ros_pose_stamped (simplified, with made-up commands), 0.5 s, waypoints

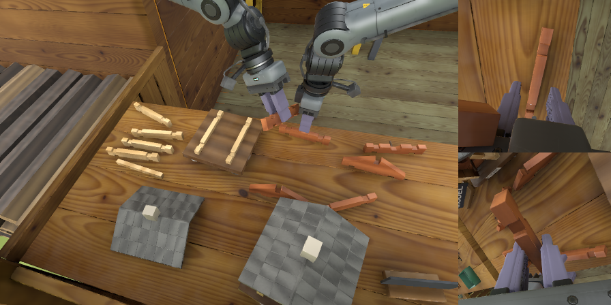R 451 104 178, 23 49 -84, -31 -78 -54, 21. L 352 162 70, 1 -2 -100, -100 3 -1, 36. Camera 884 196 621, -52 -30 -80, -39 92 -9
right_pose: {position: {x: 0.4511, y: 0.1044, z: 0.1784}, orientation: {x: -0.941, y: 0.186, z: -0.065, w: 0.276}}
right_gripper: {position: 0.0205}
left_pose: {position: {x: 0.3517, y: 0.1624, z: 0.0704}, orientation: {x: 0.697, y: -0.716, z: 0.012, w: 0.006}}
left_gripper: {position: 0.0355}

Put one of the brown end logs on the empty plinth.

right_pose: {position: {x: 0.4751, y: 0.0592, z: 0.1602}, orientation: {x: -0.911, y: 0.347, z: -0.076, w: 0.211}}
right_gripper: {position: 0.0000}
left_pose: {position: {x: 0.3483, y: 0.1611, z: 0.0655}, orientation: {x: 0.694, y: -0.720, z: 0.000, w: 0.002}}
